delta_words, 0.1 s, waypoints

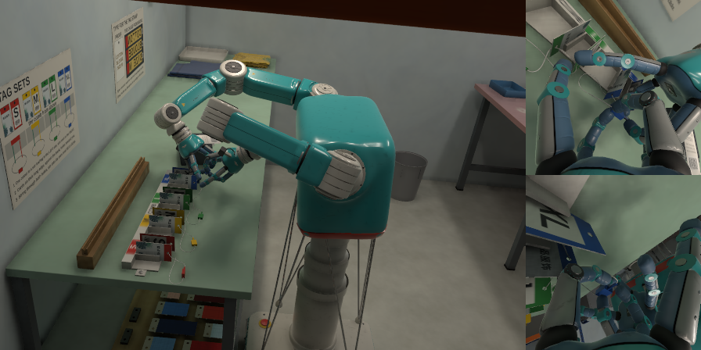R -112 717 1380, 65 74 -19, 74 -67 -3, 13, tips 0 -13 111, 96 0 108, 0 13 111, -96 0 108. L -118 714 1354, -82 57 5, -57 -82 2, 2, tips 0 8 110, 75 0 122, 0 -8 110, -75 0 122. Base. Camera 788, 4 46 89, 100 -8 0

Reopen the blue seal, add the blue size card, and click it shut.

R left 1 up 1 tipaway 1 ccw 1 close 10t500505500i500500500m500495500r500500500 L right 0 close 2t500495496i500500500m500509493r500500500 B500500500
